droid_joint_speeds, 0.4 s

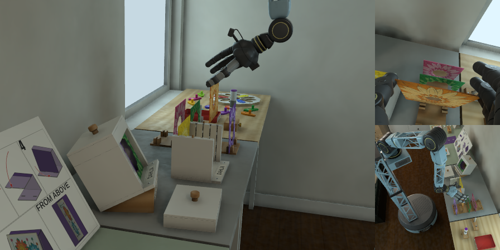R joints 58 65 -6 120 -40 -60 81, 467 -505 284, 74 -29 -61, -26 -96 14, 130, tips 0 -83 177, 30 70 180, 0 70 180, -30 88 176. Torso joints 854. Camera 766 1013 533, -13 -95 -27, -99 13 4

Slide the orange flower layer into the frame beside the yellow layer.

[-0.24, -0.21, 0.14, 0.34, 0.38, -0.04, -0.16, 0.24, 0.000, 0.000, 0.000, 0.000, 0.000, 0.000, 0.000, 0.000, 0.000, 0.000, -0.003, -0.001, 0.000]
